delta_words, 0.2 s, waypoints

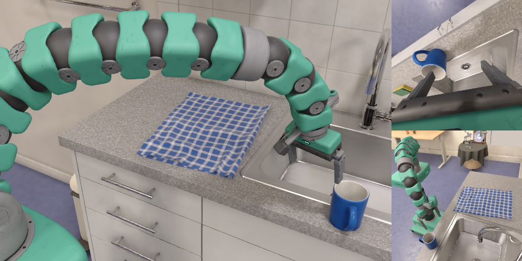R 274 572 787, 23 95 22, -70 1 71, 110. Camera 713, 0 51 86, 100 1 0

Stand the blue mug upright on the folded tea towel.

R right 38 down 4 near 32 cw 1 tipright 1
